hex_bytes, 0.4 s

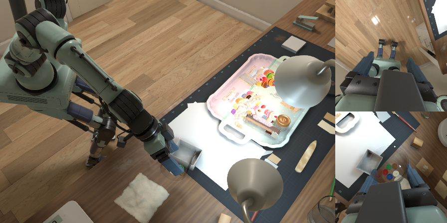R 19 686 381, 53 83 -16, 12 -27 -96, 78. L -128 432 916, 0 100 0, 2 0 -100, 94. Camera 798, 0 78 63, 100 0 0

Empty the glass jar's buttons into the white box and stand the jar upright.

7B77B07DD69955E65546A800800800800800800000
